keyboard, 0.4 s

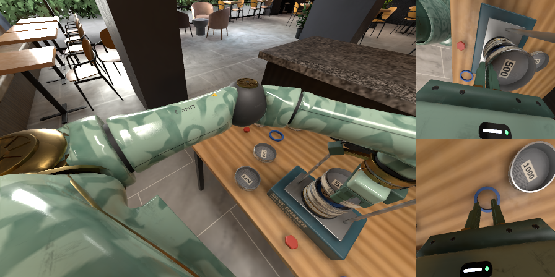R 698 498 -25, 24 97 9, 39 -1 -92, 24. L 340 370 130, 1 100 -1, 82 0 57, 4. Base. Camera 575, 0 74 67, 100 0 0

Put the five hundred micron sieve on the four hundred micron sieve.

L> d1 f1 x4
